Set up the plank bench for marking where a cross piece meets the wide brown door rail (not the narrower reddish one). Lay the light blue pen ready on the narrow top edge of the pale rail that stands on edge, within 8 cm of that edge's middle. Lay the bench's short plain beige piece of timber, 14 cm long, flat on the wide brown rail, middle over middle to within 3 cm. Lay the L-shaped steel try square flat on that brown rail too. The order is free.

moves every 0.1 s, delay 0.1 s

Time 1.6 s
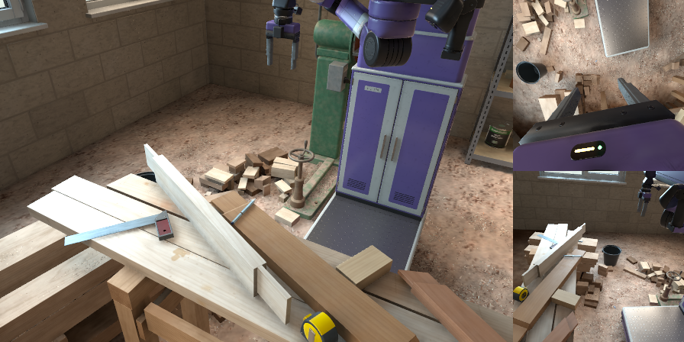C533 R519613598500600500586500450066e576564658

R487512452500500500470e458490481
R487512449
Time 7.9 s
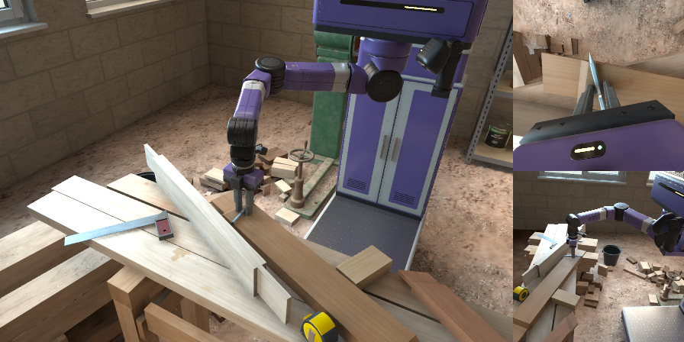C533 R487686481500600500587500450009e508607563

hold
hold
R501499501500500500497
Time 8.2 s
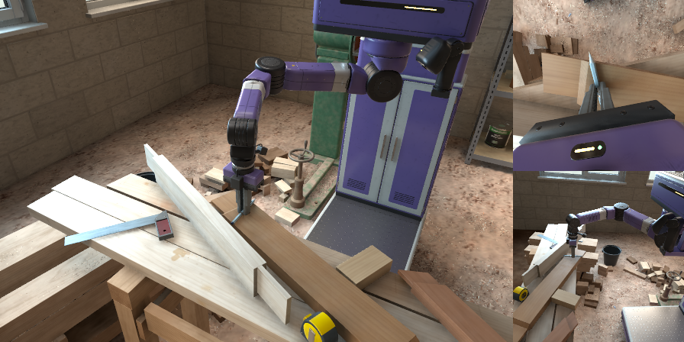C533 R487686481500600500587500450009e508607563

hold
R501499500500500500504
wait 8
R501491500
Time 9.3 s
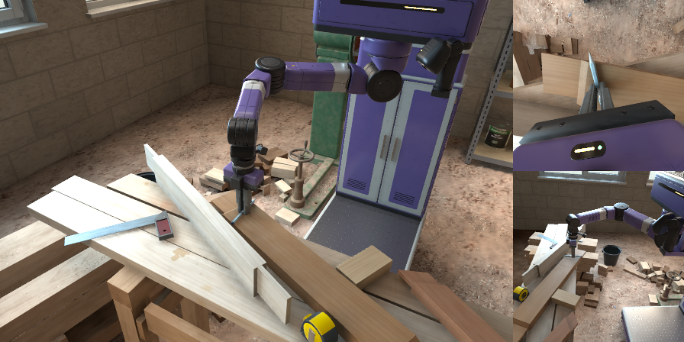C533 R487686481500600500587500450009e508607563

R501482500500499500500
R498476500500494500500
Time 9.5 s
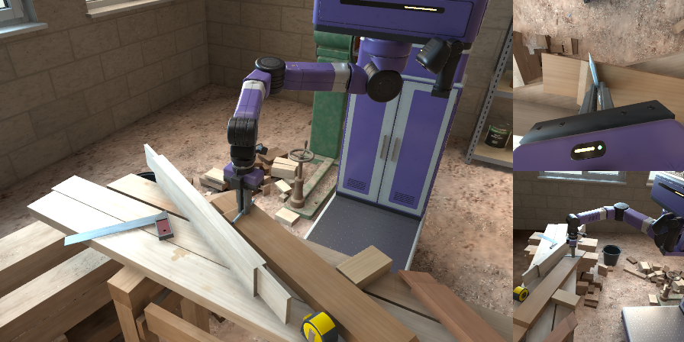C533 R487684481500600500587500450009e508605564

R496476500500487500500
R493478499500484500500
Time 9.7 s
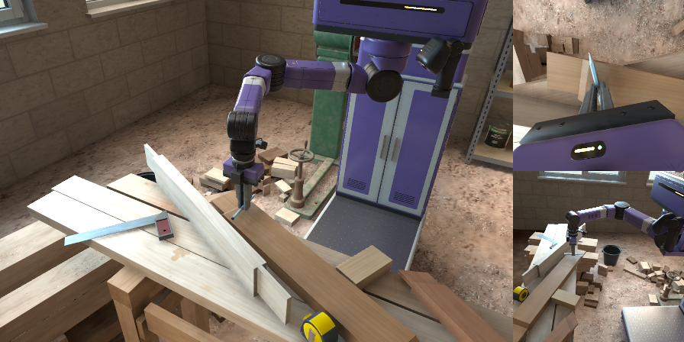C533 R486679481500600500590500456009e508603564

R490481498500483500500
R487484497500482500500e502492494
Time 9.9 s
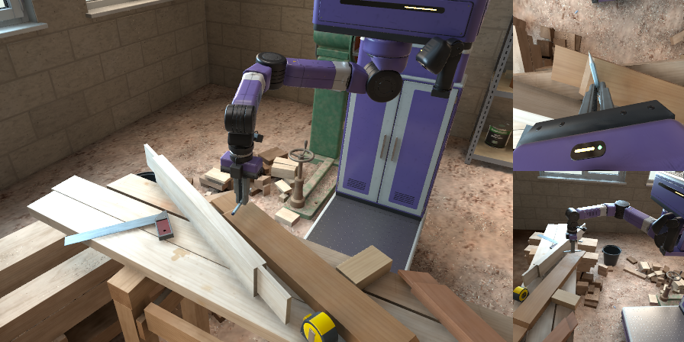C533 R484674481500600500595500468009e508602563

R485487497500482501500
R482489497500482501500
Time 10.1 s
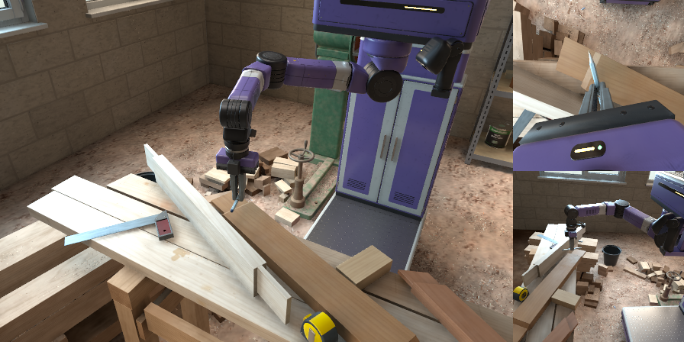C533 R481671480500600500598500481009e508601561

R481491498500482500500
R481493497500483500500
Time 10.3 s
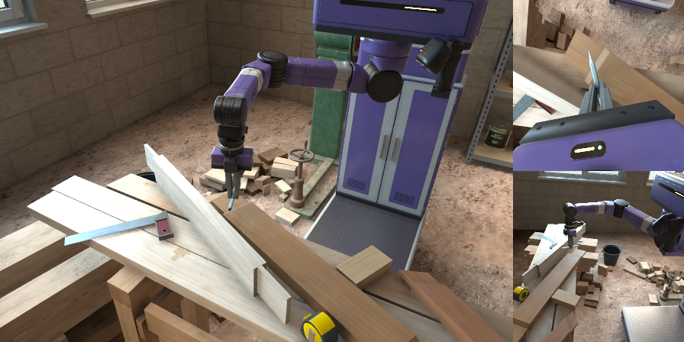C533 R477669480500600500600500495009e509601559

R481494497500483501500
R481495497500482501500
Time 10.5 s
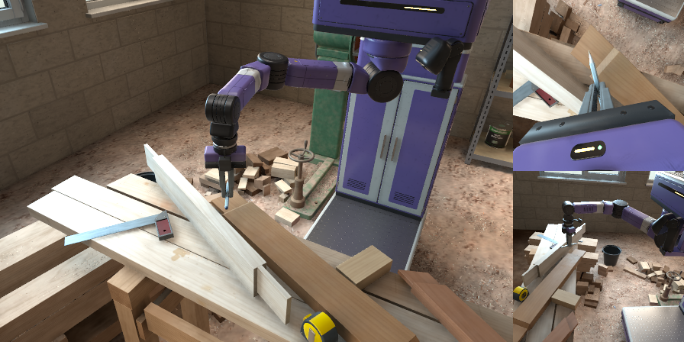C533 R473668479501600500600499508009e509601556

R481495497500482501500
R480496497500482501500e503499485
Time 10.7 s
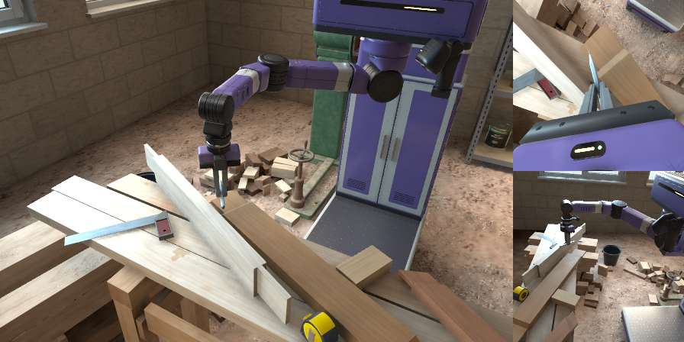C533 R469667478500600500598500521009e509602553

R480496496500482500500e505498482
R480496496500482500500
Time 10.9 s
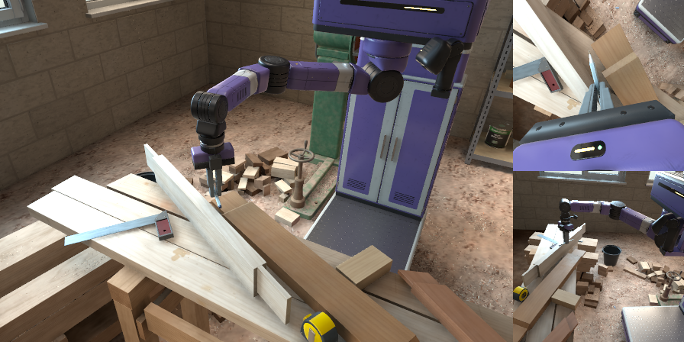C533 R464667478500600500594500534009e510602548

R481497497500483501500
R483500497500487501500
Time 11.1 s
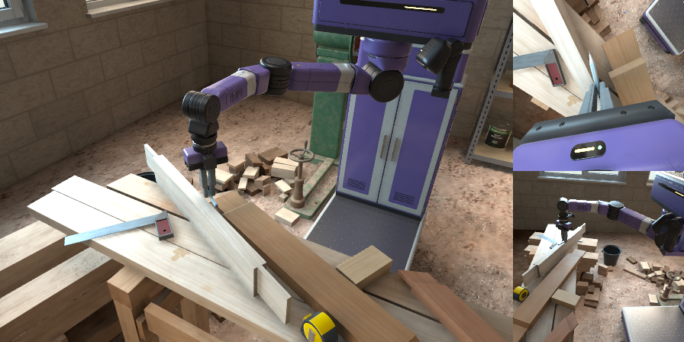C533 R460666477501600500588499547009e511602544

R485502498500491501500
R491502499500495501500
